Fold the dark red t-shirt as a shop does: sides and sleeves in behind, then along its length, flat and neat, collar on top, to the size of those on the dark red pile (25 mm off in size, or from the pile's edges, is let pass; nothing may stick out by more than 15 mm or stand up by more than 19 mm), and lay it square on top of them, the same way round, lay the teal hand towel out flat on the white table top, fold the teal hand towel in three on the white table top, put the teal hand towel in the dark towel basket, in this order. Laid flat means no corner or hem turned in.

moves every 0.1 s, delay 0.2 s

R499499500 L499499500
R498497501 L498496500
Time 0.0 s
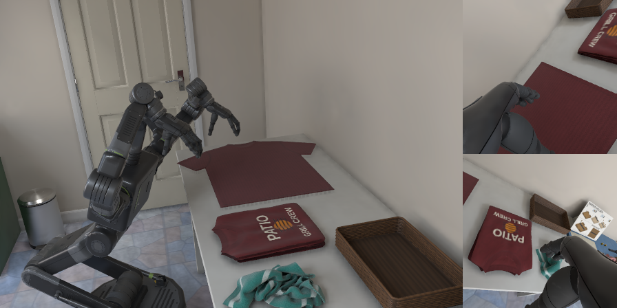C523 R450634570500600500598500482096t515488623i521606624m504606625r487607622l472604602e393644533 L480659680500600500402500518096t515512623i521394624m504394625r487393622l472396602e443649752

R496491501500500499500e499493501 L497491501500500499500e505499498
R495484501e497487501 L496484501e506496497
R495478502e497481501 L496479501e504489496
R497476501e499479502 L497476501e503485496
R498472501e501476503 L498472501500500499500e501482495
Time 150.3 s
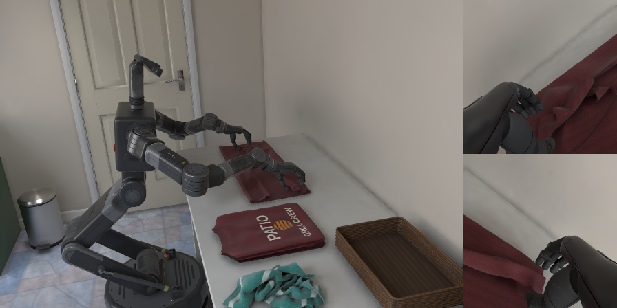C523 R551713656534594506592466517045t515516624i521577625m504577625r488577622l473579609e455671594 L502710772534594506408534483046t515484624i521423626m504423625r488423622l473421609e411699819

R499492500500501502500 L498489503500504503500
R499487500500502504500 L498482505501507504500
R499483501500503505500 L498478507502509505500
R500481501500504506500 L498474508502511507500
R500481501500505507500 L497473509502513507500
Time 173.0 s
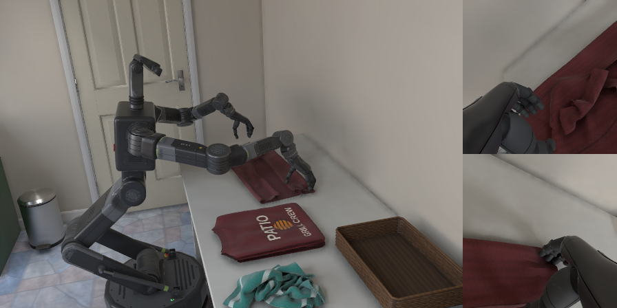C523 R558716663480598505595520476085t515496625i521597625m504596625r487597622l473598606e475666626 L502700781500600500402500482050t515485624i521421626m504421625r488420622l473418609e422682823

R506500501i500501500
R506501501
R504501501m500503501
R503500501 L499498499
R502500501i500502499m500504500
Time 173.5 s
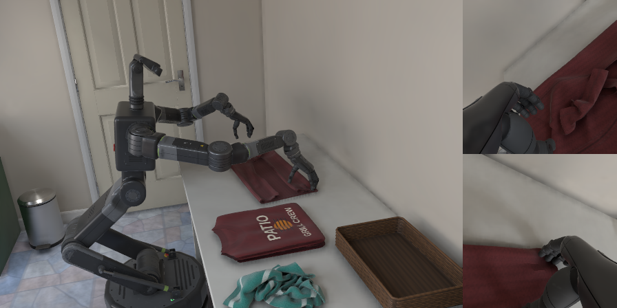C523 R562716664480598505595520476084t515496625i521596626m504596625r487597622l473598606e477665631 L502700781500600500402500482050t515485624i521421626m504421625r488420622l473418609e422682823

R501501500
hold
Rm500504500
hold
Ri500501500
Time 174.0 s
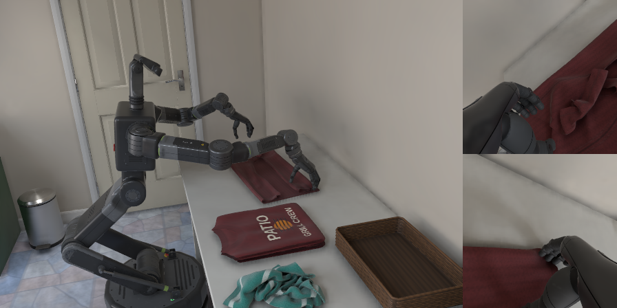C523 R563716664481598505595520476085t515496625i521597625m504597625r487597622l473598606e477665633 L502700781500600500402500482050t515485624i521421626m504421625r488420622l473418609e422682823

hold
L500499499500500501500
Rm501504500 L502500498500500502500
L504501496500500504500
Ri500501501 L507501494499500507500
L509501493499500509500
L510502492499500510500
L511502492499500510500
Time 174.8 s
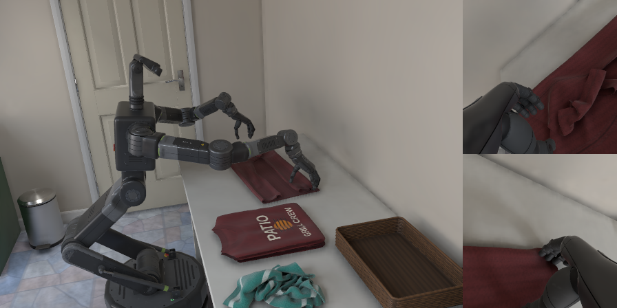C523 R563716664481598505595520476086t515496625i521597625m504597625r487597622l473598606e477665633 L504700779494600499402494482050t515485624i521421626m504421625r488420622l473418609e425681820

L511502492498500511500
Ri500500499 L511503492498499511500
L511503491498500511500
L511503492499500511500
L510504493499500510500
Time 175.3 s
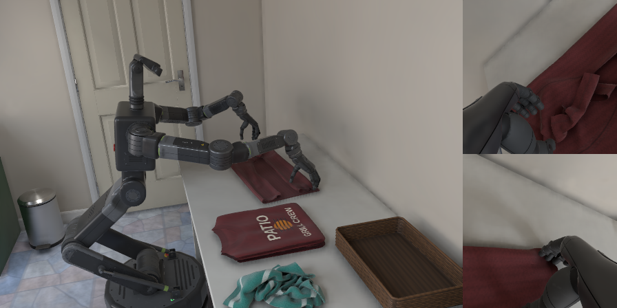C523 R563716664481598505595520476086t515496625i521597626m504597625r487597622l473598606e477665632 L509702775475597495405474482050t515485624i521421626m504421625r488420622l473418609e436678812

L507506494499500507500
Rm500503500 L502510497
L499512500
L498513500
Rm500503501 L497512500
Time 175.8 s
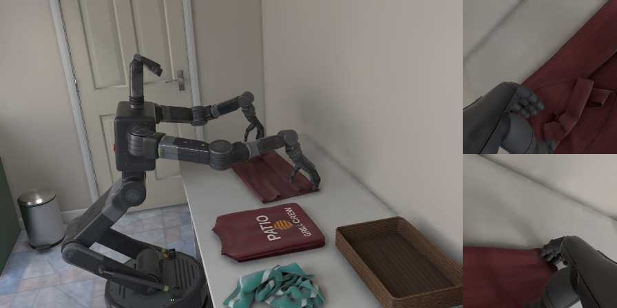C523 R563716664481598505595520476086t515496625i521597625m504597625r487597622l473598606e477665632 L513705772460592493410460483050t515485624i521421626m504421625r488420622l473418609e443676804

L497511500
L494508499
Ri500499500 L490504498
R499501499 L487500498
Rm500503500 L486499498
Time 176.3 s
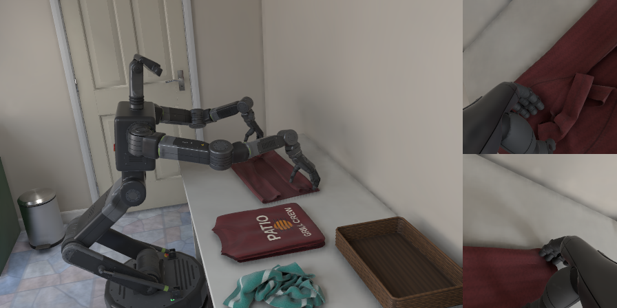C523 R563716664481598505595520476086t515496625i521597625m504597626r487597622l473598606e477664632 L512712772461592493410460483050t515485624i521421626m504421625r488420622l473418609e441680805

L486499498
L486499498e494501507
L486499497
L486499497
L486499497
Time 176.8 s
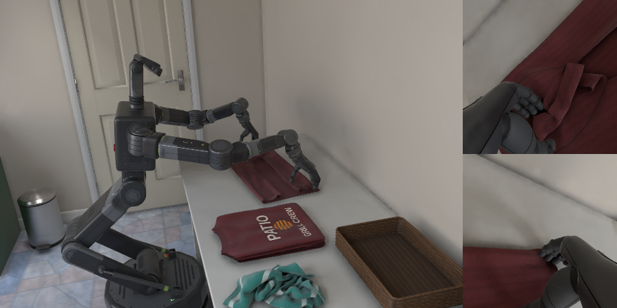C523 R563716664481598505595520476085t515496625i521596625m504597626r487597622l473598606e477664633 L505712771461592493410460483050t515485624i521421626m504421625r488420622l473418609e437682808

L488499498
Rm500504499 L490499499
L493499499
L495499498
hold
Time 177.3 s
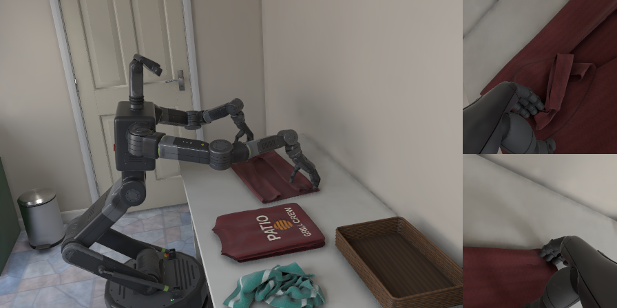C523 R563716664481598505595520476085t515496625i521596625m504597625r487597622l473598606e477664633 L499712770461592493410460483050t515485624i521421626m504421625r488420622l473418609e434683811

hold
hold
Rm500503501
hold
hold
hold
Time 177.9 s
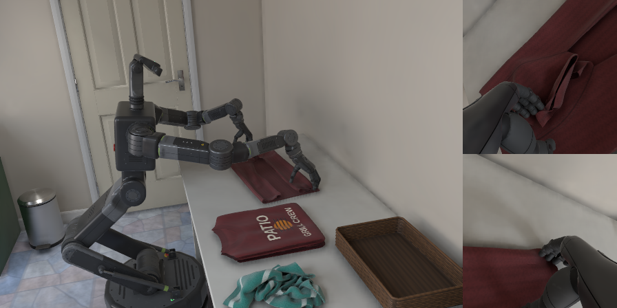C523 R563716664481598505595520476085t515496625i521596625m504597625r487597622l473598606e477664633 L498712769461592493410460483050t515485624i521421626m504421625r488420622l473418609e433684811

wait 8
L498499500
L496499500
L493499500
L490499499
Rm500503500 L489499499e495499506
L488500499e495496508
